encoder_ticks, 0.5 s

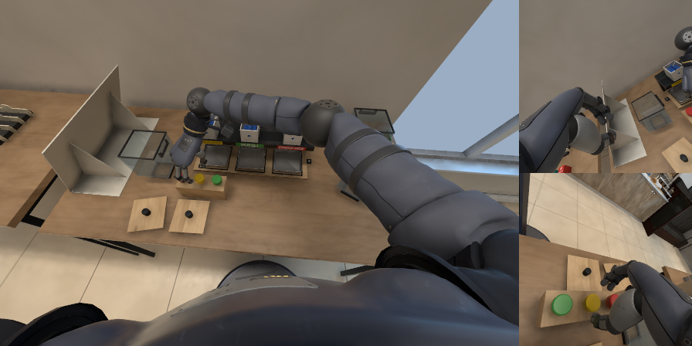R joints 74 -3 -89 57 113 -74 -83, 473 138 883, 2 2 -100, -71 70 0, 48, tips 15 15 124, 24 79 125, 6 79 125, -10 40 66, -22 39 59. L joints 124 106 -89 128 91 -72 15, 399 410 1176, 25 -4 -97, -95 16 -25, 16, tips 15 -31 124, 24 -62 125, 7 -62 125, -9 -40 66, -21 -39 60. Torso joints 710. Base. Camera 118 -10 1407, 52 -8 -85, -16 -99 0
2893,2015,1034,2697,3328,1210,1106,48,15,15,124,24,79,125,6,79,125,-10,40,66,-22,39,59,3460,3253,1032,3505,3085,1231,2219,16,15,-31,124,24,-62,125,7,-62,125,-9,-40,66,-21,-39,60,710,0,0,2048

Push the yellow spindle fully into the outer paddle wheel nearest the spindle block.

2896,2013,1016,2691,3345,1220,1096,49,15,15,124,24,79,125,6,79,125,-10,40,66,-21,39,59,3461,3251,1033,3503,3086,1229,2219,16,15,-30,124,24,-62,125,7,-63,125,-10,-40,66,-21,-39,59,709,0,0,2048
